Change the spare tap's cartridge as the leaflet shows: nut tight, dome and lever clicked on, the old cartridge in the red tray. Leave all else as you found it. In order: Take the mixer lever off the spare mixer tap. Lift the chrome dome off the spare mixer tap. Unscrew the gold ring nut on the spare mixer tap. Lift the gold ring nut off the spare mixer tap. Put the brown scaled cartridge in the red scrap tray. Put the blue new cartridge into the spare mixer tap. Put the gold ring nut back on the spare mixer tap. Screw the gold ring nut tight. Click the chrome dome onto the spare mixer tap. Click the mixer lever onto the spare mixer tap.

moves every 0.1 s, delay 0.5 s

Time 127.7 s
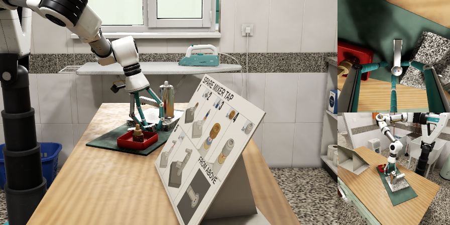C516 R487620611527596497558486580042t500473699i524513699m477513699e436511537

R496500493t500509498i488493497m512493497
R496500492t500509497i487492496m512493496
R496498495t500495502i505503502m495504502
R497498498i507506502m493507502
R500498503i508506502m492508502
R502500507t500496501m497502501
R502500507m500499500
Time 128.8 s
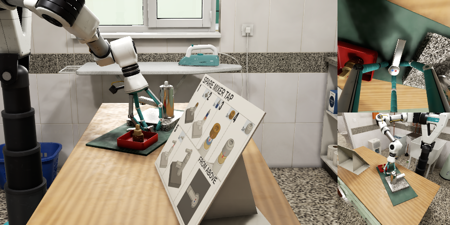C516 R486620608527596497558486580042t500475699i523514699m475515700e434511535

Rt500502500i501502501
Rt500503500i501501501
hold
R499501502500501500500t500503500i501501501
R499501501500506500500i501502501
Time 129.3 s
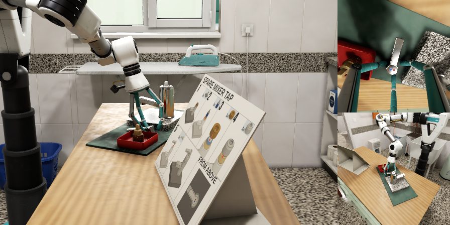C516 R487620609527596496558487580045t500470700i525514700m476514700e435510536

R499500500500512500500t500502500e502502503
R499500499500518500500
R500500498500519500500t500499500
R500500499500515500500
hold
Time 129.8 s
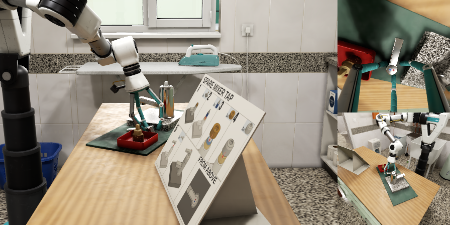C516 R486620610527596497558487580042t500473700i524513700m477514700e435511537

Ri499502501
hold
Ri498502500
R500501500
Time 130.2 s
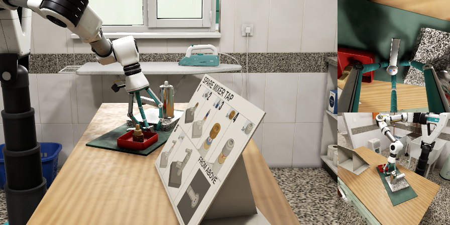C516 R486620609526596493569487571041t500474700i525513700m477514700e436511538

Rt500503500i496499500m503498500
Rt500505500i495497500m505497500
Rt500505500
Rt500505500i495496500m505497500
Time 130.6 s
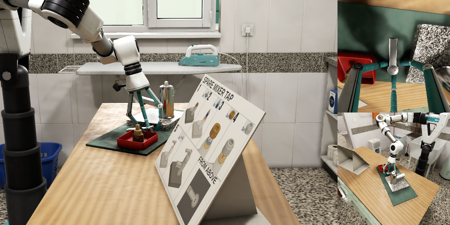C516 R486620609525596491574486566042t500473700i524514700m477514700e436512538

Rt500506500i495496500m505497500
Rt500501500i495496500
Ri495496500m501499500
Rt500507498i492495497m507496497
Rt500518494i482490492m519489492
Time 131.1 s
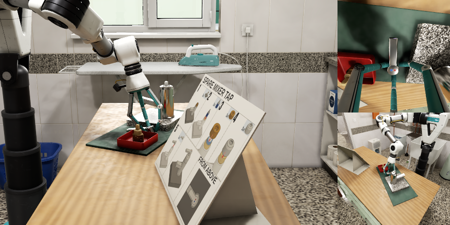C516 R486620609525596491574486566033t500478700i520513700m481511700e436512538

Rt500526490i472484486m529483486
R499496502t500526490i471482486m530482486
R499484502i471481486
R500470502t500524492i471480486
R501454504500501501500e499471495
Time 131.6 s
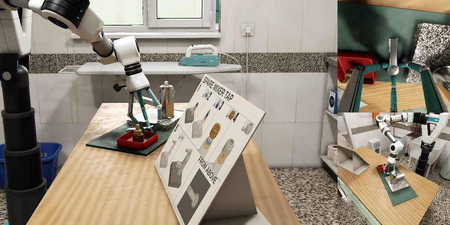C516 R486620609525596491574486566025t500480700i516509700m484509700e436512538

R503443508501501503500
R507436515502502506500
R510433522504502509500
R513433526504503511500
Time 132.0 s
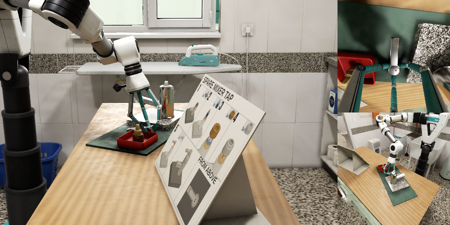C516 R486620609525596491574487566021t500483698i514510699m487508698e436512538

R514433530505503512500i472479486e512464520
R518438535505503512500e516467528
R520444542505503513500
R523458549505503513500
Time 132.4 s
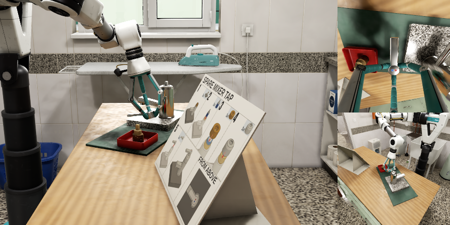C516 R487605610523597492575487565021t500483698i514510699m487508698e437503537

R525473553505503513500
R522489548504503510500
R518502539503502507500
R510509525502502504500
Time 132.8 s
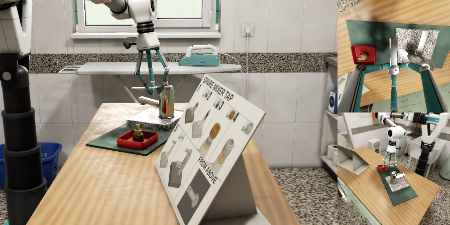C516 R491585619512599496578493562021t500483699i515509699m487508698e440491543

R504512513501501502500
R501509505t500524491i471479485m527482487
hold
hold
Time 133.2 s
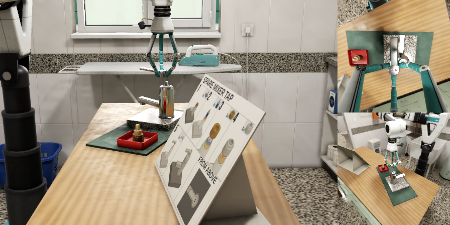C516 R498575634498600501581501559021t500483699i515509699m487508698e448488559

hold
hold
R499503501
R499508501500501500500e500503500
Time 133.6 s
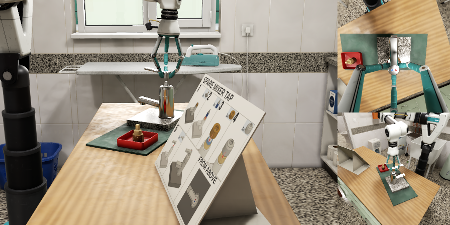C516 R500578640494600502582504558021t500483699i515509699m487508698e451491565

R499511501e501505501
R499511501e501506501
R499510502e501507501
R499509502i472478485e501507501
R499507501e500503500
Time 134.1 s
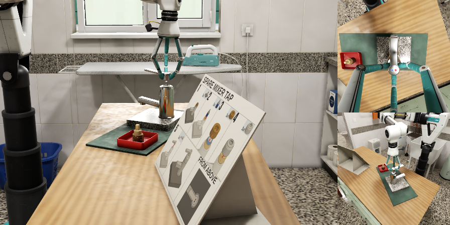C516 R500579640494600503581503558021t500483698i515509699m487508698e451491565

R499503501e500501500
Re500500500
hold
hold
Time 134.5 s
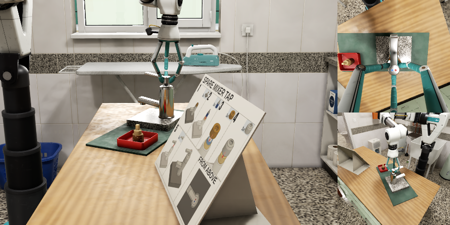C516 R500582640494600503582503557021t500483698i515509699m487508698e451493565

Rt500518494i478483490m520486491
Rt500506498i492494497m507495497
R498501501t500499500i501500500m499500500
Rt500499500i501501500m499501500
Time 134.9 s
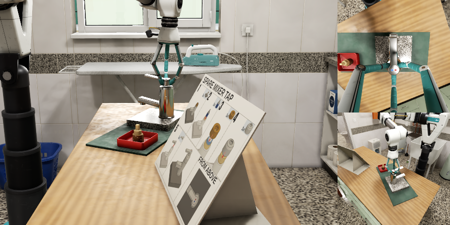C516 R501584640494600503582503557021t500483699i515509699m487508698e451493565

Rt500499500i501501500m499501500
Rt500498500i502501500m499501500
Rt500495500i505502500m494503500
Rt500495501i505502500m492504501
Rm491505501
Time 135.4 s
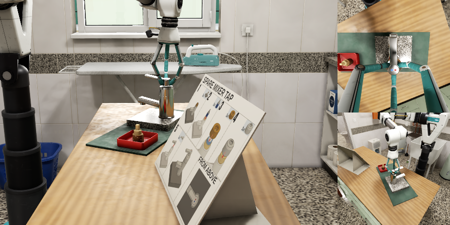C516 R501584640494600503582503557024t500480699i516510699m486508699e451493565

Rm496502501
R499497501m499500500
R499488501499500499500m501499500
R499478501499500497500
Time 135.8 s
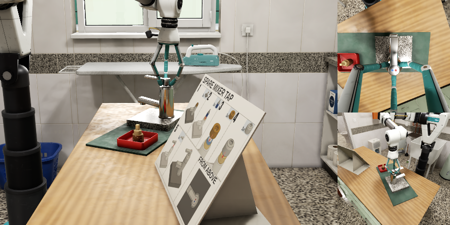C516 R500584640494600503582503557033t500476699i520512699m482511698e451493565

R498474502498500496500
R498477502498500495500
R498485502498500496500
hold
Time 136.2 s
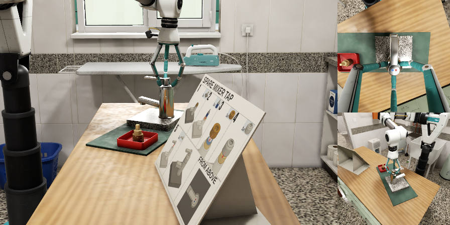C516 R500584640494600503582503557040t500474700i522513699m476514699e451493565

hold
hold
hold
Rt500506500i496498500m504498500
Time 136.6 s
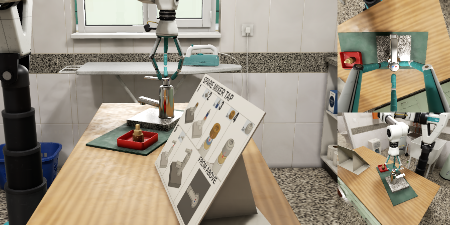C516 R500578640498600501582501557039t500474700i522513699m477513699e451490565

R499499502
R499500502t500506500i496498500m504498500
Rt500506500i496497500m504498500
R499501501t500506500i496497500m504498500
Rt500506500i496498500m504498500
R499501501t500506500i496498500m504498500
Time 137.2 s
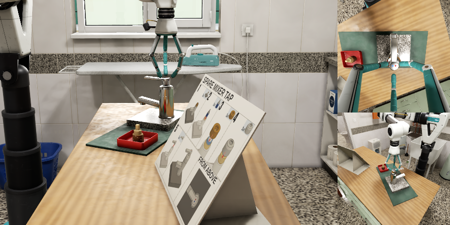C516 R501577640500600500582500557037t500476700i522512699m478513699e451489564

Rt500506500i496498500m504498500
R499501501t500506500i496498500m504497500
R499502501t500506500i496498500m504497500
R498504501t500505500i496498500m500499500
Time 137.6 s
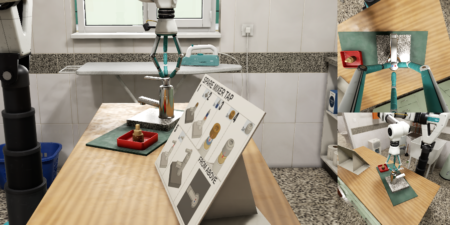C516 R501577640499600500582500557022t500485700i516509699m484510699e451489565

R498506502i496497500
R498508502i496497500
R498510502i495497500m501500500
R499512502
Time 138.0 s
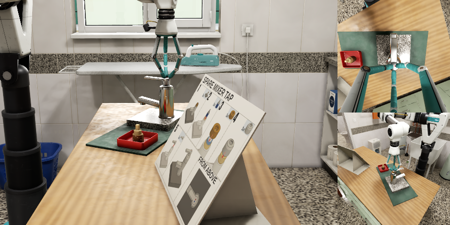C516 R501577640500600500582500557010t500493700i511506699m488507699e451489565

R499514501i495497500
R499514501t500509497i489493496m511494496
R498513501t500524489i471483484m530484485
R498510501t500537479i455474470m545475472
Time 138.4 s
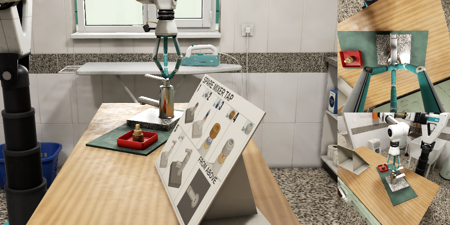C516 R501578640500600500582500557004t500497700i507505700m488506700e451490565

R499505500t500539477i452472466m544474470
R499499500t500538478m542474471
R499493500
R499488500
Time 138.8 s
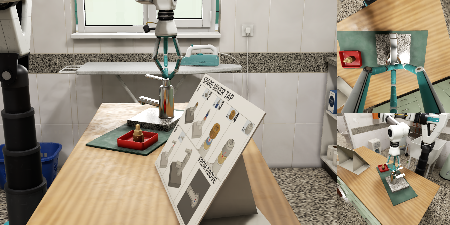C516 R501578640501600501582499557003t500497700i507504700m489506699e451490565

R498485501i455470467
hold
R498492501t500522487i482475483m530492483
Rt500488508i523496516m489517514e499497499
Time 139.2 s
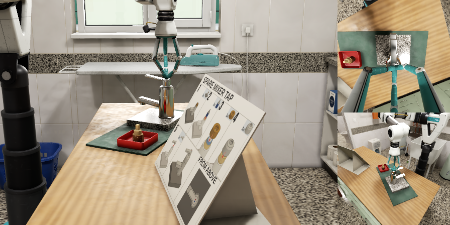C516 R500579641500600501582500557000t500500698i504504698m496504697e451490565

Rt500483511i529500519m483521517
R499499501t500476512i537505519m476525517
Rm483522511
hold
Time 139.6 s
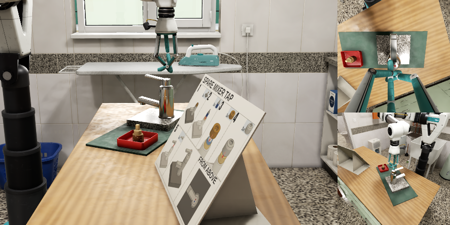C516 R500576640500600500582500557048t500523685i463496676m520478679e451489564

R499499501
hold
hold
hold
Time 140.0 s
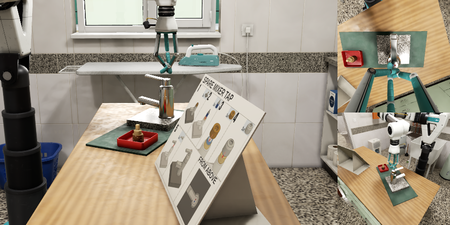C516 R501575640500600500582500557017t500510695i479501691m503486694e450488564

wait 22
R497484501i514503506m494509504
R494468502t500484504i521507506m488513504
R485454502t500466506i540517508m471523506
R475449503t500449503i548522505m461530502
R469453503t500458498i543517499m468526499e489473488
R469460503t500475497
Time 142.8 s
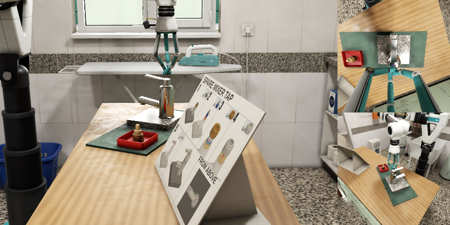C516 R501575640499600500582500557009t500505697i485503694m497489696e450488564

R475471503499500500500
R481480502
R489488502
hold
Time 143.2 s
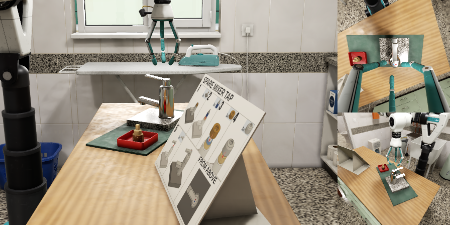C516 R496562640500600500582500557067t500459702i530523702m462516701e449483563

hold
hold
hold
hold
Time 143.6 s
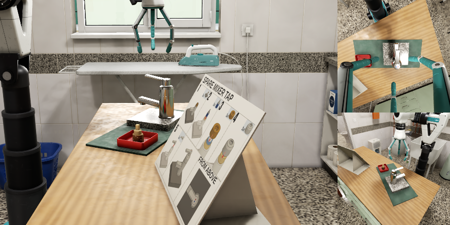C516 R489553641500600500582500557100t500444699i549528699m451528699e446476560

hold
hold
hold
hold
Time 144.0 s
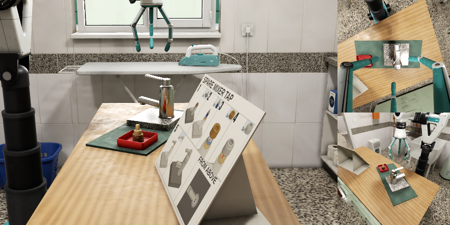C516 R488552641500600500582500557100t500444699i549528699m451528699e446475560

hold
hold
hold
hold
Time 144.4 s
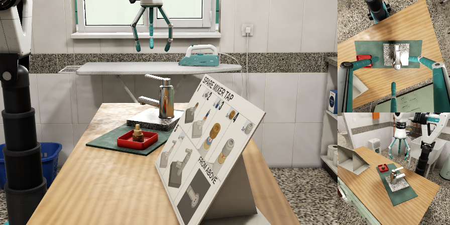C516 R488552641500600500582500557100t500444699i549528699m451528699e446475560

hold
hold
hold
hold
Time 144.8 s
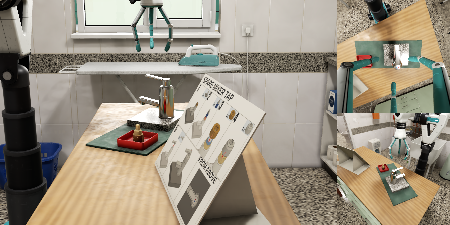C516 R488552641500600500582500557100t500444699i549528699m451528699e446475560

done
